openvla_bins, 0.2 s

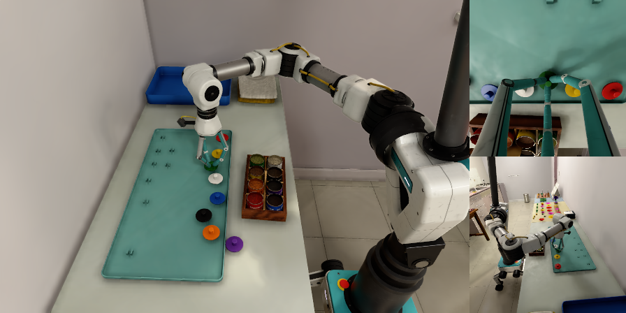R -84 23 1061, 0 74 67, 53 -56 63, 8, tips 0 -9 198, 10 5 199, -10 6 199. Base. Camera 753, 0 -74 -67

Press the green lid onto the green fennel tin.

131 116 118 128 128 128 34 128 128 128 128 128 128 128 128 128 128 128 128
